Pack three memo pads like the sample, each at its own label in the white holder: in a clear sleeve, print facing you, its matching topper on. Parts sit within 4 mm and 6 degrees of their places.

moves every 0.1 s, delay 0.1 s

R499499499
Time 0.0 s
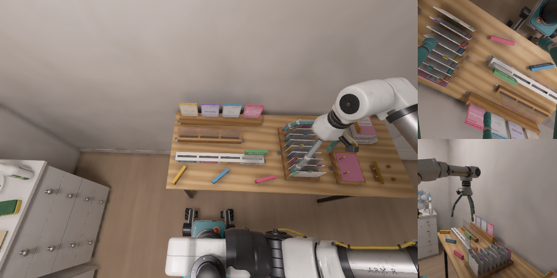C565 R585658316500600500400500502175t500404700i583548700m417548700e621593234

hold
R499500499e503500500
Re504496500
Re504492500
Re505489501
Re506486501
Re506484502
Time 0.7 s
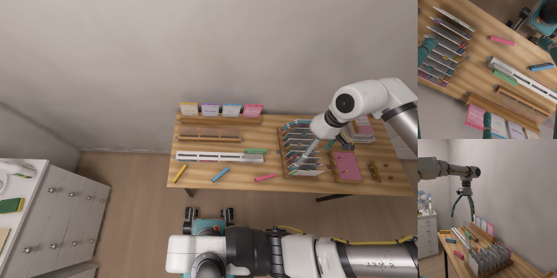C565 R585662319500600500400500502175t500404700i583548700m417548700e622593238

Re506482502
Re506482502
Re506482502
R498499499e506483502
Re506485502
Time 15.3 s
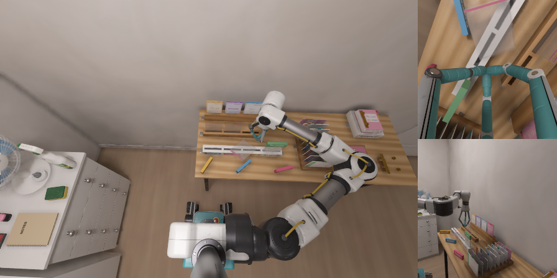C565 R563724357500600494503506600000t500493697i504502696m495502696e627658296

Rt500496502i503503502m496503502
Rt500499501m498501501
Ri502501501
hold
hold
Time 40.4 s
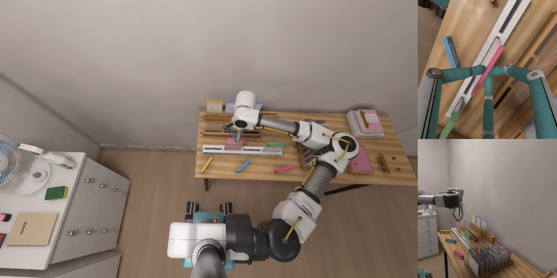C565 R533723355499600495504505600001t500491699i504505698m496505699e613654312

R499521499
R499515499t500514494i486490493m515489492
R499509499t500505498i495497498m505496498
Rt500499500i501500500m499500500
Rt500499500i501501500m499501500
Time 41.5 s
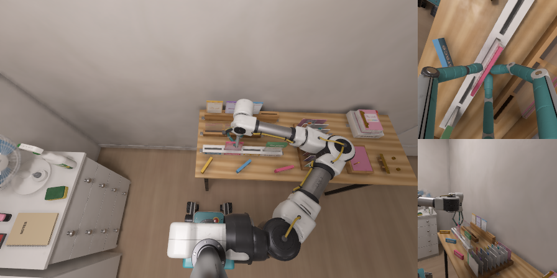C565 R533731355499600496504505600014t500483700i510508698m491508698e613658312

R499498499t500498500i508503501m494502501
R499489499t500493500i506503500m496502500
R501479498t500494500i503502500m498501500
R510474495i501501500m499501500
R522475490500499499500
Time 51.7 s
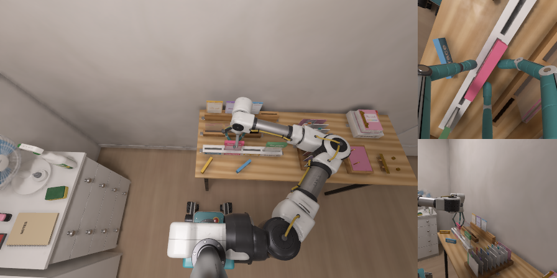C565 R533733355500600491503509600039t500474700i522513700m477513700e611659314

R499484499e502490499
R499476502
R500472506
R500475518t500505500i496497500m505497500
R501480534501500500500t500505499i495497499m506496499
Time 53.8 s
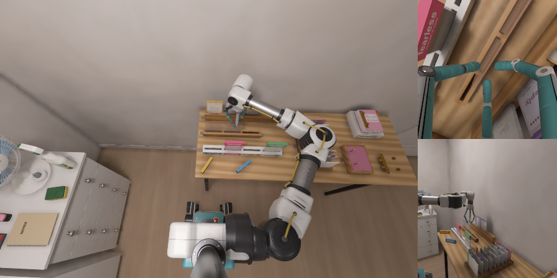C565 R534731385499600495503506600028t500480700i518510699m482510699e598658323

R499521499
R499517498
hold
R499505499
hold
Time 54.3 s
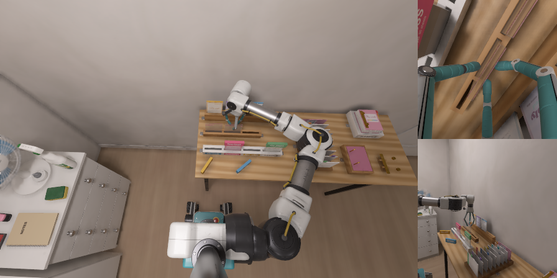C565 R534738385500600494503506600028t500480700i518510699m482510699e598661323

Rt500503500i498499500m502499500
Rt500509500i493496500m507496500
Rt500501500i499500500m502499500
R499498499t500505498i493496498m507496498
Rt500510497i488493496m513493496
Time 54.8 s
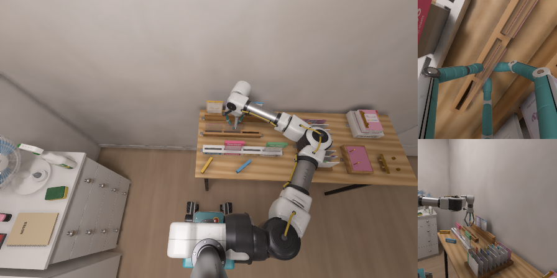C565 R534739385499600495503505600019t500484700i514508699m486508699e598661323

Rt500512496i486492495m514492495
R499496499
R499487499t500511497m508493496
R499477499i493493497
R500467499
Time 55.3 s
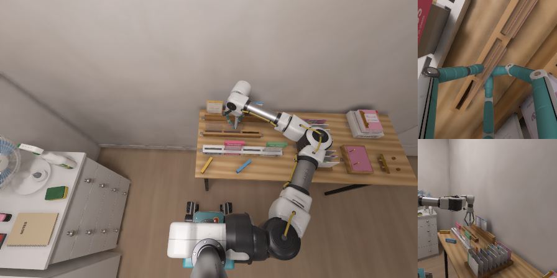C565 R534737385499600494503506600007t500488699i506506697m494506697e598660323

R502463497e503481499
R511466490
R522471482
R536481472
R546488466
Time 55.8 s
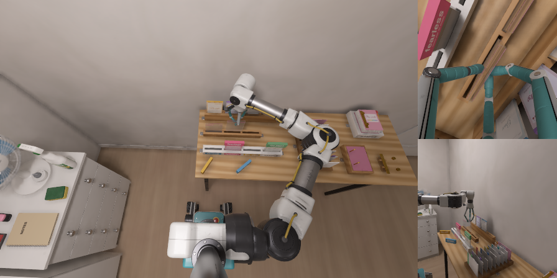C565 R537725383500600495503505600006t500488699i506506697m495506697e602655321

R552495461499500500500
R552498459
R546499457498500499500
R537499457
R523501459e527499466
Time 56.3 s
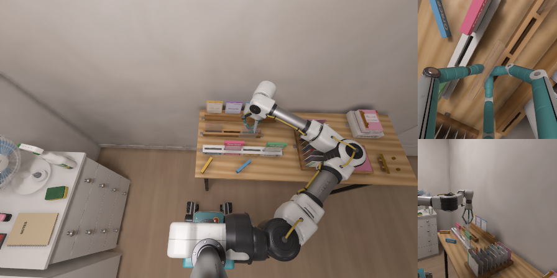C565 R558723367499600494503506600006t500488699i506506697m495506697e622655302

R511504463e520499473
R503509473
R499512483
R499510492
R498506496
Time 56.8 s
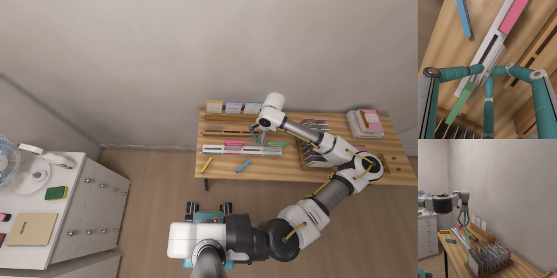C565 R562725355500600494503506600006t500488699i506506697m495506697e627655295

hold
hold
R499499499
hold
R499500499499500500500
R499503499498501500500
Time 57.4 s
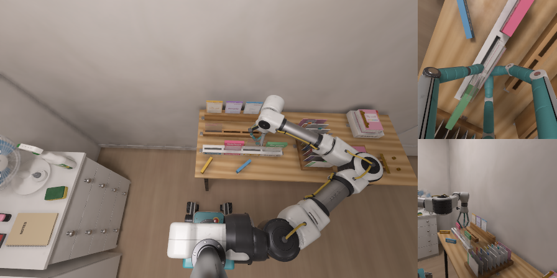C565 R562727355500600493503507600006t500488699i506506697m495506697e627655295

R499504499
hold
hold
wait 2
R498500499
R497501498
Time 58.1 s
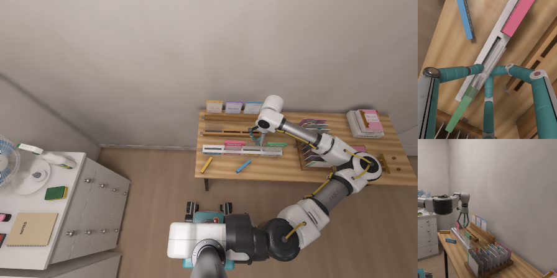C565 R562728354500600491504509600006t500488699i506506697m495506697e627655295

R497502498499500500500
R497503498499500501500
R498504498
R498505499
R499506499
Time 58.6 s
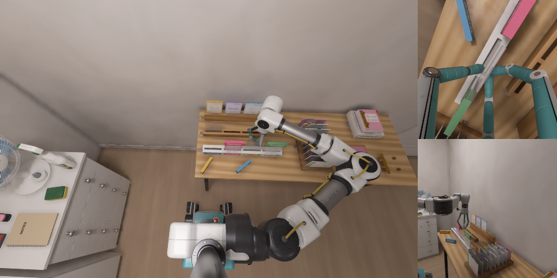C565 R562730354499600490504510599006t500488699i506506697m495506697e627656296

R499506499
R499506499
R499506499
R499506499
R499506499
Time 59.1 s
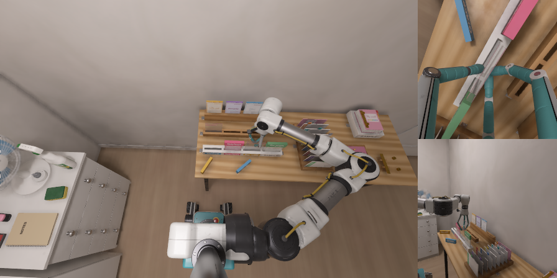C565 R562733354499600490504510599006t500488699i506506697m495506697e627657296

R499506499
R499507499
R498507499
R498507499
R498506499
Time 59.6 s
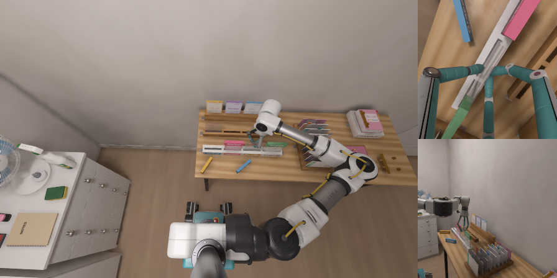C565 R562736354499600490504510599006t500488699i506506697m495506697e627659296

R499506499
R499504499
hold
R499500499
hold
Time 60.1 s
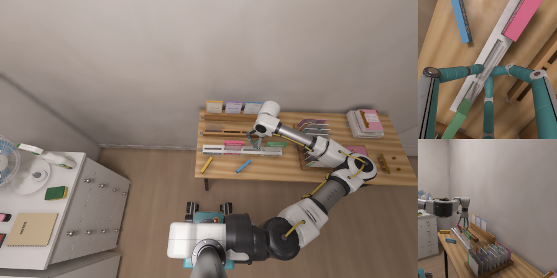C565 R562738354499600491504509599007t500487699i506506697m494506697e627660296

hold
Rt500505498i497496498m503496498
Rt500500501i500500501m500500501
Rt500499500i501500500m499501500
Rt500499500i501501500m499501500
Rt500498499i502501499m498501499
Rt500498500i503501500m497501500
Rt500495500i507502501m493502501
R499499499i508502502m492502502
Rm493502501
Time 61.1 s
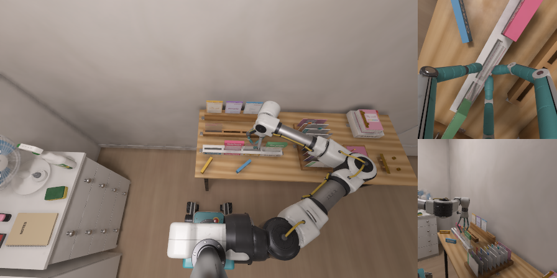C565 R562738354499600490504510599019t500481699i512509698m488509698e627660296

Ri504501501m496501501
R499492499
R499481499
R497470501m499500500
R493465506
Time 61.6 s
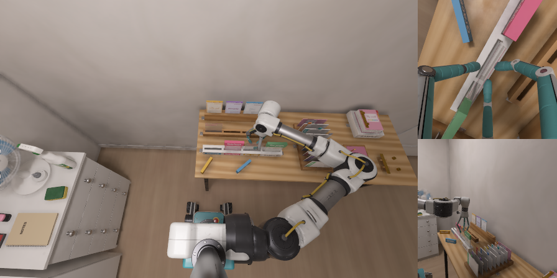C565 R562736354499600490504510599027t500480699i517510699m483510699e627658295

R484467515t500501500i498499500m502498500e488486517
R472471528t500506499i493496498m508495498
R462475540t500501500i499499500m501499500
R454479548501500500500t500504499i495497499m505497499
R450481552t500498501i503502501m497502501
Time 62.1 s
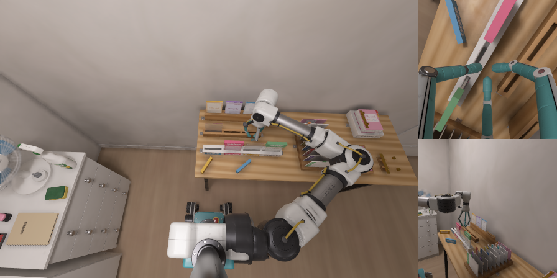C565 R553724364499600490504510599019t500483699i513508698m487508699e617654308

R449483553502500499500
R448483553e443491544
R448483553503499499500e440490541
R449483553e437489537
R449484553
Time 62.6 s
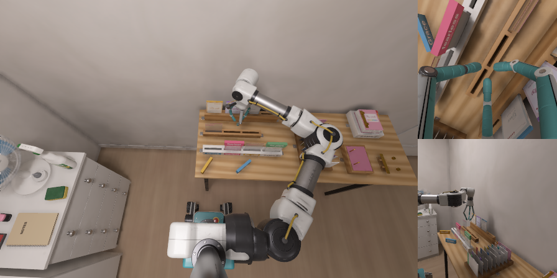C565 R533718385500600492503508600023t500482700i515509699m485509699e593650326

R450484553502500500500
R449484552
R452485549502500500500
R457489544
R466495535
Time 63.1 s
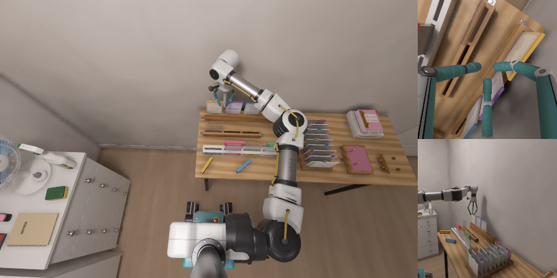C565 R515713405500600493503507600023t500482700i516509699m485509699e569648335

R476502525502500500500
R485505514
hold
R498502501
hold
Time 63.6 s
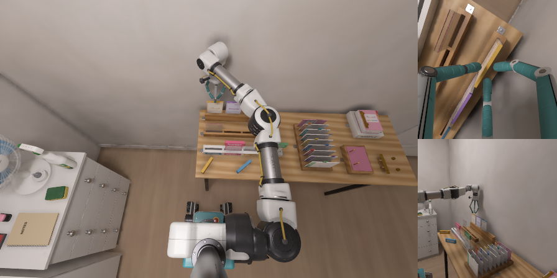C565 R506713415500600494503506600023t500482700i516509699m485509699e549648337

hold
hold
R499507499
R499515499
R499520499
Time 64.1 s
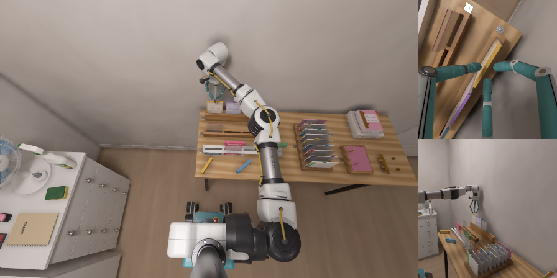C565 R506714416500600495503505600023t500482700i516509699m485509699e548648337

R499519498
R499512498
hold
hold
Rt500503500i499499501m502499501
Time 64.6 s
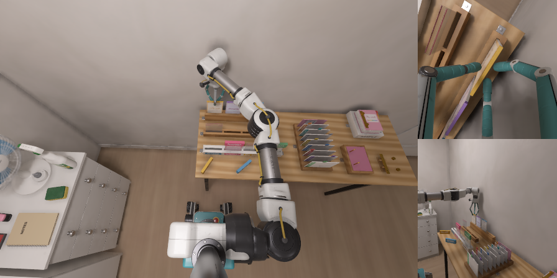C565 R506720416500600494503506600023t500482700i516509699m485509699e549652337

Rt500505500i497498501m504498501
Rt500505500i496498500m504497500
Rt500505500i495497500m506497500
Rt500505500i495497500m505497500
Rt500505500i496497500m505497500
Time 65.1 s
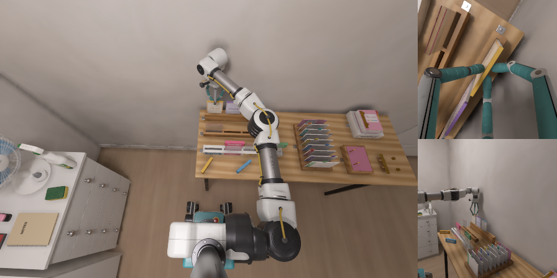C565 R506720416500600495503505600011t500489700i511507700m490506700e549652337

Rt500500499i495497499m501499499
Rt500500499i495496499
Ri495496499
Rt500504499i497498499m504497499
Rt500511496i490493495m512492495
Rt500517493i483489491m519488491
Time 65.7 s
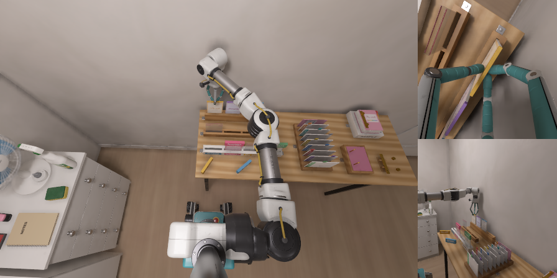C565 R506720416500600495503505600006t500488700i506504700m493505699e549652337

R500497498t500519492i480487489m519487490
R500487498t500518493
R500474498i482486491
R500463498t500517494e494479498
R501458495
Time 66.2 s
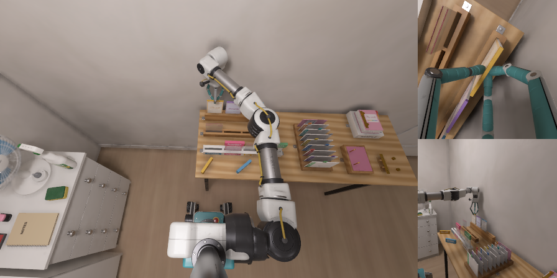C565 R506716416499600495503505600001t500490698i504504699m496504698e549649337

R511461486
R522467475
R537477462
R546484454i483485490m517486491
R551490448e585499477
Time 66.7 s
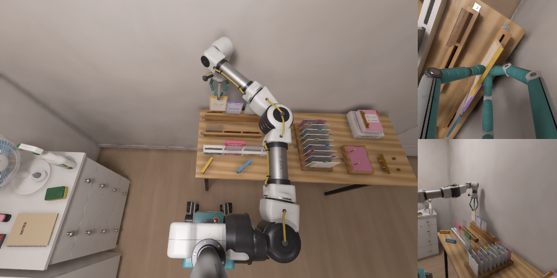C565 R514703408500600495503505600001t500490699i504504699m496504698e569643334

R552493446
R552493445
R551494445
R551494445
R551494446
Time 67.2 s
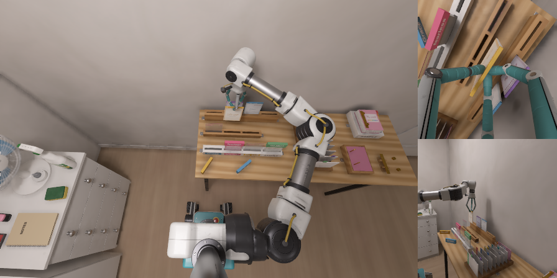C565 R535700387500600496503504600001t500490699i504503698m496503698e599643322

R552494446i484484490e557502456
R551494448e553502454
R546495452i480488490m519488490e545501454
R539497458
R529500469500500499500
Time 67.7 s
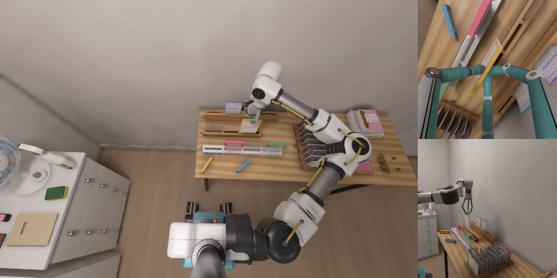C565 R555698367499600495503505600001t500490699i504504698m496504698e619644304

R520503478
R510503487
hold
R500499497499500500500
R499499499
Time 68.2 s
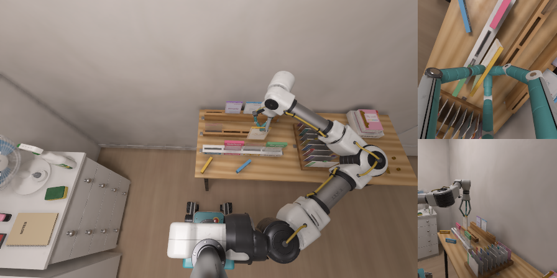C565 R562699360500600496503504600001t500490699i504504698m496504698e624645299

hold
hold
R499498498
R498498496
R498499493
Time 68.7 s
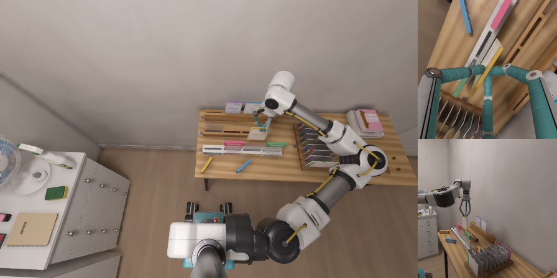C565 R562700360500600495503505600001t500490699i504504698m496504698e624645299

R498499492501500500500
R499500491
R499499491
R498499491
R498499492
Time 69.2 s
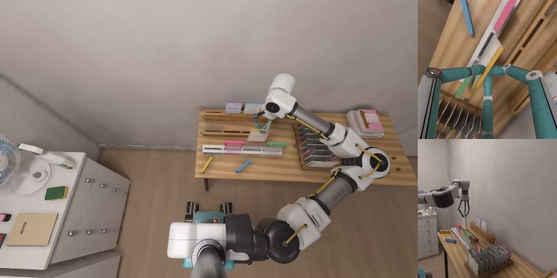C565 R562700357500600496503504600001t500490699i504504698m496504698e625645297

R498500492
R498500493
R498500493
R498499494
R498500495
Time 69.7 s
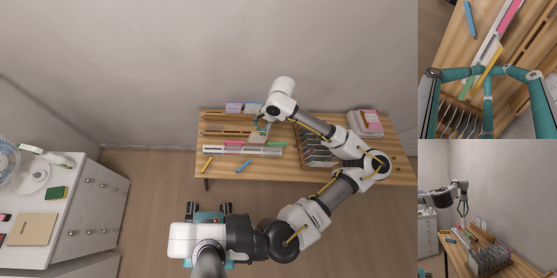C565 R562700355500600496503504600001t500490699i504504698m496504698e626645295

R499501496
R499502498
R499503499
R499504499
R499504499
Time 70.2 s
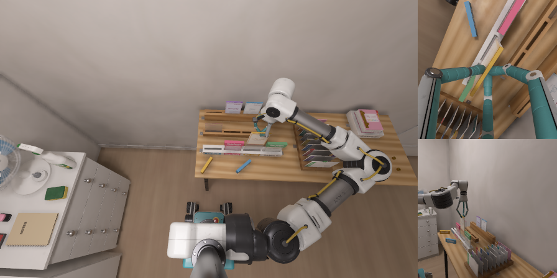C565 R562702354500600495503505600001t500490699i504504698m496504698e627646295

R499503498
R499502499
hold
hold
hold
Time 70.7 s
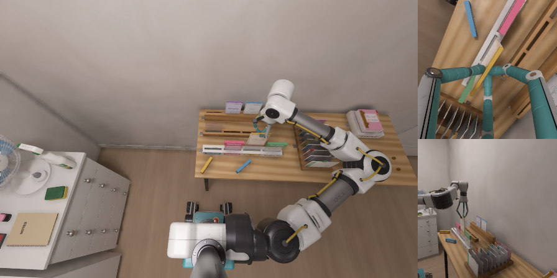C565 R562703354500600495503505600001t500490699i504504698m496504698e627647295

R498500499
R498510498
R498523498501499499500
R499538498
R499547499e504516495
R499550499500500500500
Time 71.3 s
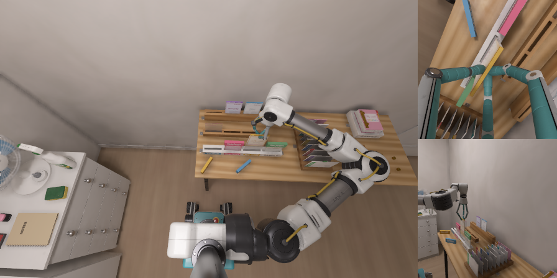C565 R562711354501600496502504600001t500490699i504504698m496504698e627651295

R499547499
R499538499
R499529499
R499521499
R499515498t500513495i485490493m515491493
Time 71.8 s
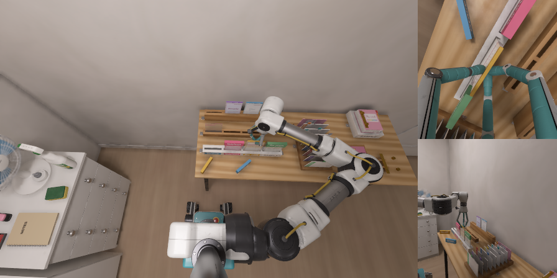C565 R562728354500600496502504600001t500490699i504504698m496504698e628657294

R499509499t500504499i495497498m505497498
Rt500499500i501500500m499500500
Rt500499500i501501500m499500500
Rt500499500i502501500m499501500
Rt500499499i502501500m498501500
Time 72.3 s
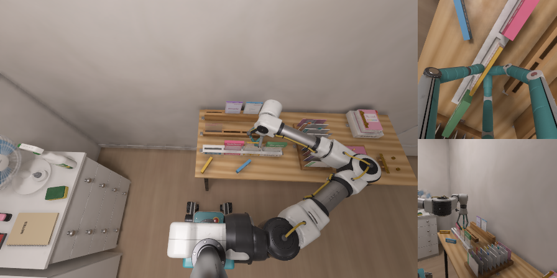C565 R562731355500600496502504600004t500487699i505505698m494504698e628658294

Rt500495500i508504501m493504501
Rt500492500i512506501m489506501
Rt500495501i513506502m488506502
Rt500500501i511504502m490505502
R499497499t500498500
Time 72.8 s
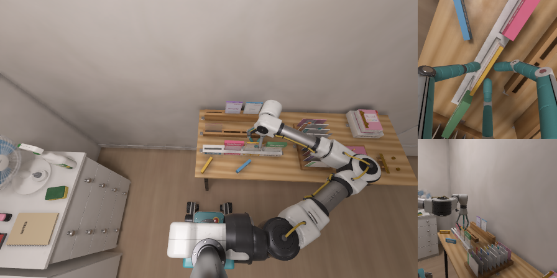C565 R562732354500600496502504600028t500481700i519511700m482511700e628658294

R499488499t500494500i504502500m496502500
R497479498i502502500
R488474495500498500500
R476475491500495500500
R459481486500490500500
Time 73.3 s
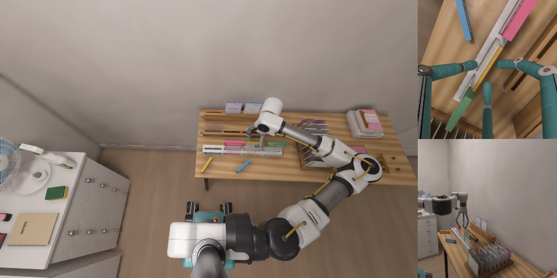C565 R559725353500600496500504600037t500475700i522513700m478513700e627655295

R446488483500484500500e480495527
R439494480499480500500e475494532
R439497480499477499500e472496534
R442499480499476499500
R445501481499475500500
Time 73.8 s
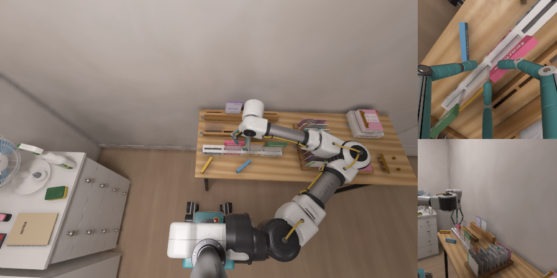C565 R537722346502600496474505597037t500475700i522513700m478513700e617653308

R447504482499475500500
R449507482499475500500
R450513483499475500500
R451518483499475500500
R452525483499475500500e465515524
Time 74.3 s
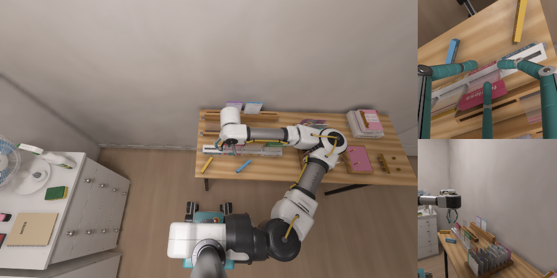C565 R518726339504600495443506582037t500475700i522513700m478513700e603656320

R453530484500475500500e464518522
R453537484500476500500e461521521
R454542484500477500500e462526518
R458543485499482500500e464527515
R465540488500488501500e470526510
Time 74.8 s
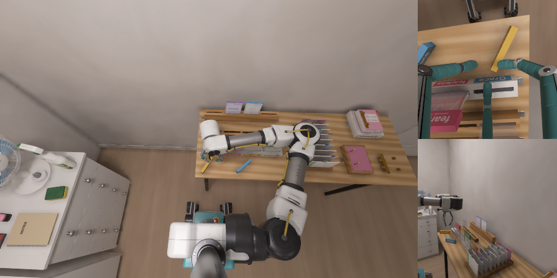C565 R500741333507600496419508559037t500475700i522513700m478513700e586664329

R475533491500493501500
R485526494
R492516496
hold
hold
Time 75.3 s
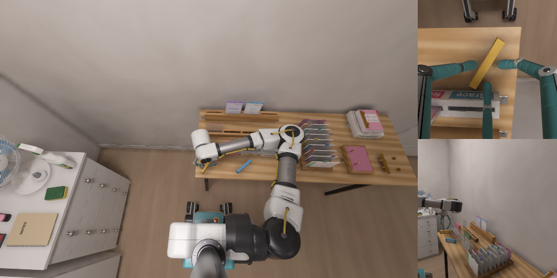C565 R493751330506600496416507554037t500475700i522513700m478513700e580670331

hold
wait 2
R500508499
R501518499
R501524499
R501523499
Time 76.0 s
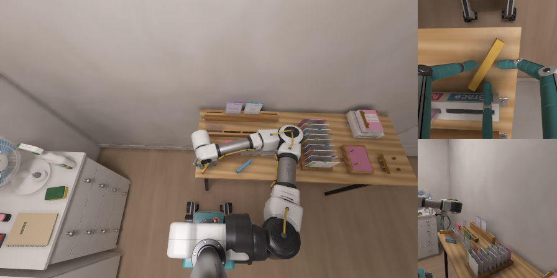C565 R494754330506600496416507554037t500475700i522513700m478513700e580673330

R499516499
R499508499
hold
Rt500504500i497498500m503498500
Rt500509500i492495500m508495500
